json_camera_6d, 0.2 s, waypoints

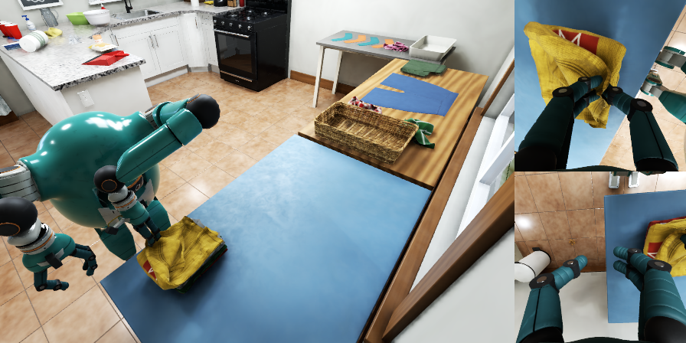R -448 258 625, 3 75 66, 66 -51 55, 37, tips 0 -28 145, 12 27 146, -12 27 146. L -327 209 784, 22 80 55, -83 -14 54, 0, tips 0 8 147, 12 -4 148, -12 -6 147. Base. Camera 1574, -3 -75 -66
{"right": {"position": [-0.448, 0.258, 0.625], "rotation": [-0.748, -0.425, 0.510, 0.663, -0.508, 0.550], "gripper": 0.037, "thumb": [0.000, -0.028, 0.145], "index": [0.012, 0.027, 0.146], "middle": [-0.012, 0.027, 0.146]}, "left": {"position": [-0.327, 0.209, 0.784], "rotation": [-0.511, 0.577, -0.637, -0.830, -0.139, 0.540], "gripper": 0.000, "thumb": [0.000, 0.008, 0.147], "index": [0.012, -0.004, 0.148], "middle": [-0.012, -0.006, 0.147]}, "base": [0.000, 0.000, 0.000]}

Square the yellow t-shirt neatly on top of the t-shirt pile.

{"right": {"position": [-0.448, 0.258, 0.625], "rotation": [-0.748, -0.425, 0.510, 0.663, -0.508, 0.550], "gripper": 0.037, "thumb": [0.000, -0.028, 0.145], "index": [0.012, 0.026, 0.146], "middle": [-0.012, 0.027, 0.146]}, "left": {"position": [-0.323, 0.201, 0.778], "rotation": [-0.481, 0.587, -0.651, -0.851, -0.134, 0.507], "gripper": 0.000, "thumb": [0.000, -0.020, 0.130], "index": [0.012, 0.019, 0.135], "middle": [-0.012, 0.014, 0.136]}, "base": [0.000, 0.000, 0.000]}
